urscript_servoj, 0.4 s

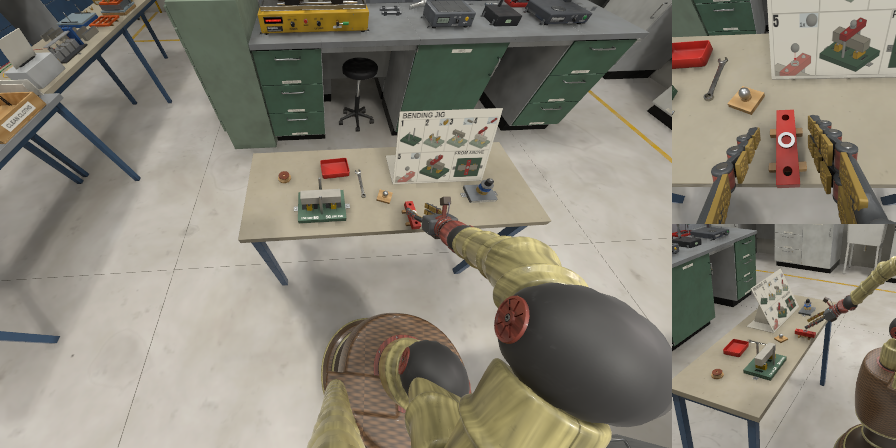R joints 20 -38 80 100 -72 -26 -131, 554 -69 854, 77 16 -62, 20 -98 -1, 61. Torso joints 81. Base. Camera 41 197 1557, 51 5 -86, 10 -100 0
servoj([0.3547, -0.6641, 1.3973, 1.7422, -1.2552, -0.4582, -2.2847])
rq_move(138)
set_torso([0.081])
set_base([0.000, 0.000, 0.0000])

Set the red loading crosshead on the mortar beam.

servoj([0.3485, -0.6508, 1.4712, 1.6768, -1.2075, -0.4617, -2.3331])
